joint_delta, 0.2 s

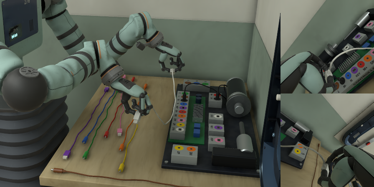R joints 63 42 -71 117 65 -122 141, 471 -104 997, 17 -3 -98, 95 -27 17, 6, tips 15 26 90, 16 50 92, 5 38 52. L joints 23 12 0 116 38 -116 55, 496 256 998, 10 5 -99, -98 -17 -10, 5, tips 15 -26 90, 15 -50 92, 6 -38 53. Torso joints 332. Base. Camera 722 -1029 1484, -24 89 -40, 97 26 1

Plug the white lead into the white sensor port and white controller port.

R500499500499500500500494t501508496i501491495m500500500 L500500501499501500500495t502482490i504518488m500500501 B500500449
